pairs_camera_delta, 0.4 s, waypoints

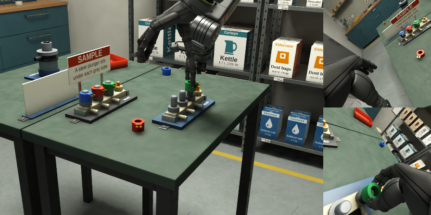R 91 -77 1150, -2 93 38, -6 -38 92, 27, tips 13 18 105, 21 58 106, 5 57 105, -8 36 47, -19 35 43. L 13 -97 741, -2 93 37, 95 13 -29, 81, tips 13 10 103, 18 -89 104, 3 -90 105, -11 -90 102, -24 -88 86. Base. Camera 447, 2 -93 -37

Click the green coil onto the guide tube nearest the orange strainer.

R: position x=+0 y=+21 z=+9 grip=-15 thumb thumb_x=+2 thumb_y=+14 thumb_z=-3 index index_x=-2 index_y=-8 index_z=-2 middle middle_x=+0 middle_y=-5 middle_z=-2 ring ring_x=+0 ring_y=+0 ring_z=+0 little little_x=+0 little_y=+0 little_z=+0 | L: position x=+0 y=+0 z=+0 | base forward=+0 left=+0 turn_left=+0.0
